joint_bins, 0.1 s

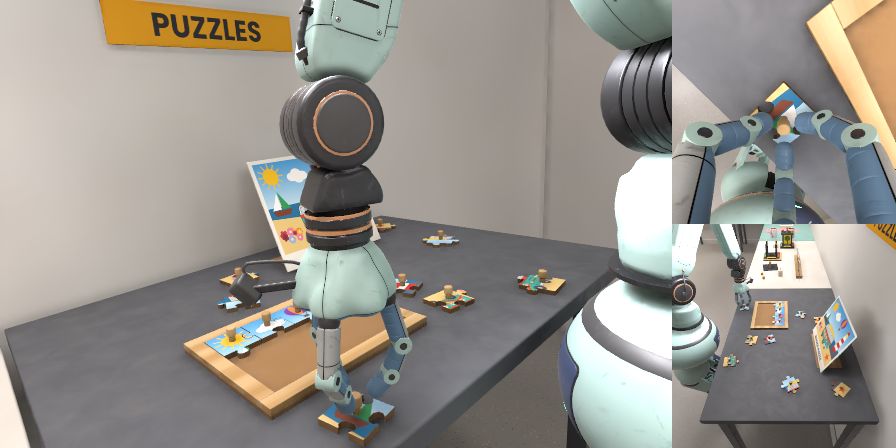R joints -36 21 137 -15 17 132, 248 194 37, -1 -1 -100, 13 -99 1, 24, tips 0 -20 146, 17 10 147, -17 10 146. Torso joints 287. Base. Camera 52 515 292, 51 -83 -23, -86 -51 -8

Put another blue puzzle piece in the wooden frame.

128 130 128 127 127 129 29 128 130 128 127 127 128 129 127 128 128 128 128 128
